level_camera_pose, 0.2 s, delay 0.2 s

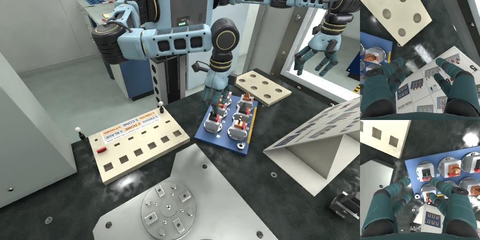R 110 389 459, 1 100 -1, 56 0 83, 36, tips 18 -26 131, 19 26 131, -19 26 131, -19 -26 131. L 477 348 596, 0 100 0, 99 0 -11, 60, tips 19 38 131, 19 -38 131, -19 -38 131, -19 38 131. Base. Camera 548, -2 71 70, 100 2 0
R528597365501600499556500583036t500500500i500500500m500500500r500500500 L619587399500600500599500489060t500500500i500500500m500500500r500500500 B500500500

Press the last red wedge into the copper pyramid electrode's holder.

R491603355500600499568500573036r500500499 L619587399500600500599500489059m500499500
